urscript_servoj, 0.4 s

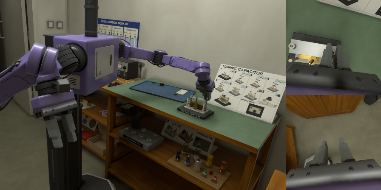R joints -49 47 -100 130 32 123 -29, 303 -551 200, 39 -14 -91, -33 -95 1, 31. L joints 79 41 99 79 9 117 66, 641 329 111, 26 48 -84, 92 -38 7, 13. Torso joints 757. Base. Camera 622 -971 511, -27 91 -32, 95 31 9
servoj([-0.8596, 0.8146, -1.7521, 2.2735, 0.5526, 2.1408, -0.5092]) # right
rq_move(172) # right
servoj([1.3734, 0.7087, 1.7291, 1.3852, 0.1641, 2.0426, 1.1530]) # left
rq_move(220) # left
set_torso([0.757])
set_base([0.000, 0.000, 0.0000])

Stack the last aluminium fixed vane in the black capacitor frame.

servoj([-0.8600, 0.8133, -1.7505, 2.2749, 0.5527, 2.1415, -0.5098]) # right
servoj([1.3509, 0.7104, 1.7305, 1.3844, 0.1635, 2.0205, 1.1724]) # left
rq_move(255) # left
set_base([0.000, 0.000, -0.0002])
